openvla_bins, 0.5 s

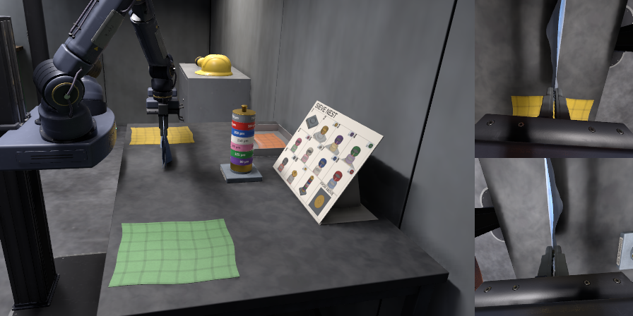R -264 -92 1306, -5 93 37, 98 -3 20, 3. L -300 -161 1473, -5 93 37, -98 3 -21, 2. Base. Camera 552, 5 -93 -37

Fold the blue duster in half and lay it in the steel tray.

132 90 113 128 124 127 0 128 91 112 127 125 127 0 128 128 128
